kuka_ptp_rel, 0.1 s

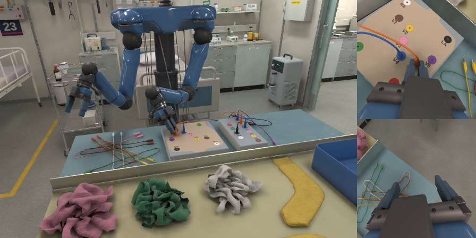R joints 42 15 131 0 -110 0, 430 -531 187, 45 -40 -80, -67 -74 0, 94. L joints -48 24 90 -41 -104 70, 521 -63 67, 52 38 -77, 58 -81 0, 13. Torso joints 656. Base. Camera 1576 -230 630, -89 16 -42, 19 98 -3

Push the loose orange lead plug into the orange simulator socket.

R: PTP_REL {A1 0.07, A2 -0.02, A3 0.06, A4 0.06, A5 -0.03, A6 -0.02}
L: PTP_REL {A1 -0.74, A2 -0.16, A3 0.49, A4 -0.24, A5 -0.68, A6 0.30}
L: GRIP(25.5)
